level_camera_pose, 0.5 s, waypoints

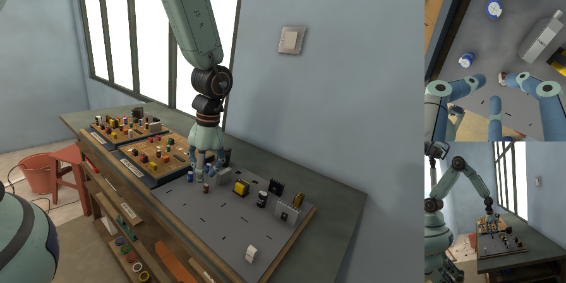R 4 320 474, 0 100 0, 75 0 -66, 30, tips 0 -23 146, 20 12 147, -20 12 147. Base. Camera 1197, 4 42 91, 100 -9 0
R501580369500600500575500434030t500500500i500500500m500500500 B500500500

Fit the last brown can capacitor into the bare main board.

R504583366500600500575500434031i499500500m500500499
